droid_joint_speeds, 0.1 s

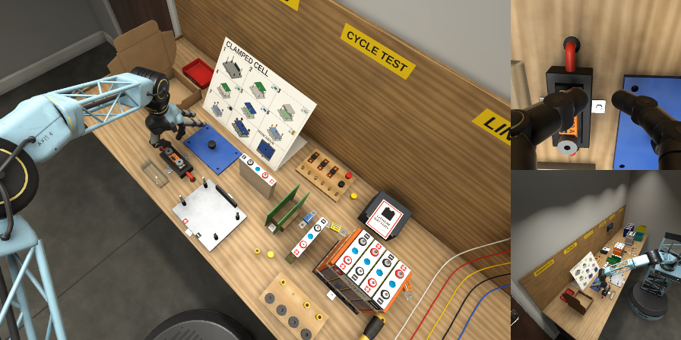R joints 24 58 -34 75 35 58 26, 651 -562 852, 0 0 -100, 0 -100 0, 24, tips 0 -20 173, 30 125 157, 0 27 178, -30 125 157. Torso joints 470. Base. Camera 75 -357 1712, 29 -35 -89, -71 -70 4

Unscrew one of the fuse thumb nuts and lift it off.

[-0.07, -0.09, 0.00, 0.20, 0.00, -0.10, -0.03, 0.76, 0.000, -0.014, 0.006, 0.000, 0.000, 0.000, 0.000, 0.000, 0.000, 0.000, 0.000, 0.000, 0.000, 0.000, 0.000, 0.00]
